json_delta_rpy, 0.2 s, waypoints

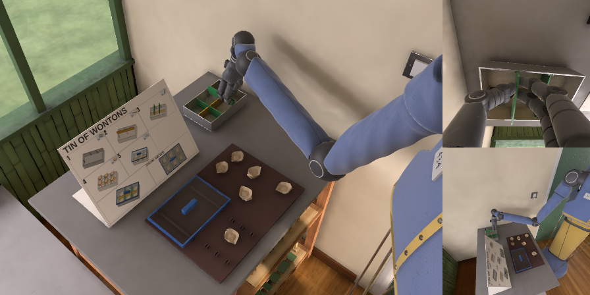R 651 -773 66, 18 -1 -98, 43 90 7, 0, tips 0 -10 176, 15 10 177, -15 9 178. Base. Camera 417 464 1171, 14 -65 -74, -98 -21 0

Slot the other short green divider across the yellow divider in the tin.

{"arm": {"position": {"x": -0.4, "y": -0.2, "z": -10.5}, "rotation": {"roll": -0.5, "pitch": -0.6, "yaw": 0.0}, "thumb": {"thumb_x": 0.0, "thumb_y": 17.9, "thumb_z": -9.2}, "index": {"index_x": 0.0, "index_y": -13.3, "index_z": -6.3}, "middle": {"middle_x": 0.0, "middle_y": -14.7, "middle_z": -6.3}}, "base": {"forward": -0.1, "left": 0.2, "turn_left": 0.0}}
